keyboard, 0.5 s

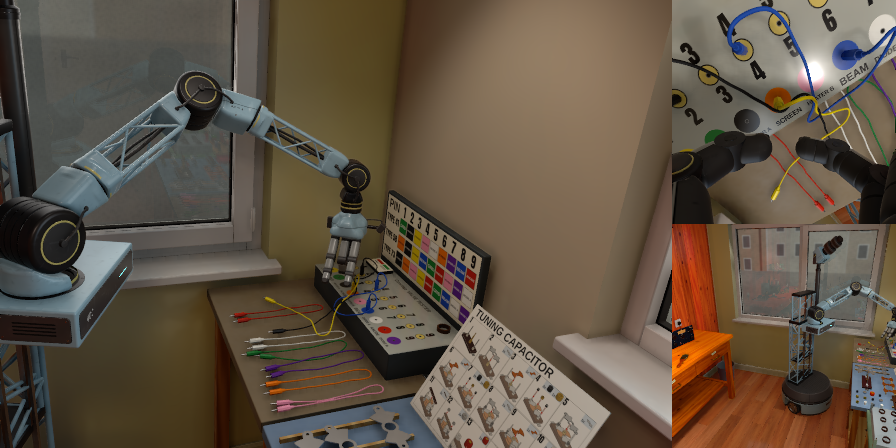R 87 721 1544, 1 100 -10, -25 -9 -96, 21, tips 0 -23 158, 30 120 161, 0 21 160, -30 121 161. Base. Camera 1631, 3 35 94, 100 -8 0

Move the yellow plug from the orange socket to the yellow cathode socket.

> d43 f6 s13 e7 x2 thumb 0 0 1 index 0 2 0 middle 0 1 2 ring 0 2 0
